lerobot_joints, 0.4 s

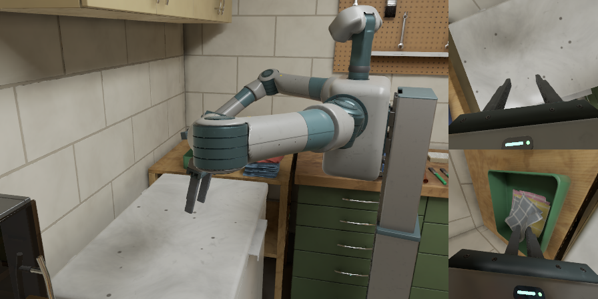R joints 95 28 -125 86 -124 78 -123, 764 -348 82, 40 -56 -73, -7 77 -63, 16. L joints 105 71 -110 140 -105 78 70, 457 340 166, 24 1 -97, 0 -100 0, 68. Torso joints 766. Base. Camera -35 1243 665, 38 -87 -30, -91 -40 1
{"right_j1.pos": 94.9, "right_j2.pos": 28.4, "right_j3.pos": -124.5, "right_j4.pos": 85.8, "right_j5.pos": -123.9, "right_j6.pos": 78.3, "right_j7.pos": -122.5, "right_grip.pos": 13, "left_j1.pos": 105.3, "left_j2.pos": 70.9, "left_j3.pos": -110.4, "left_j4.pos": 139.7, "left_j5.pos": -104.7, "left_j6.pos": 77.7, "left_j7.pos": 70.4, "left_grip.pos": 53, "t1.pos": 766.1, "forward.pos": 0.0, "left.pos": 0.0, "turn_left.pos": 0.0}

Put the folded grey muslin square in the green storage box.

{"right_j1.pos": 97.9, "right_j2.pos": 30.8, "right_j3.pos": -122.0, "right_j4.pos": 90.3, "right_j5.pos": -120.0, "right_j6.pos": 78.5, "right_j7.pos": -123.3, "right_grip.pos": 21, "left_j1.pos": 105.3, "left_j2.pos": 70.9, "left_j3.pos": -110.4, "left_j4.pos": 139.7, "left_j5.pos": -104.7, "left_j6.pos": 77.7, "left_j7.pos": 70.4, "left_grip.pos": 53, "t1.pos": 766.1, "forward.pos": 0.0, "left.pos": -0.1, "turn_left.pos": 0.0}
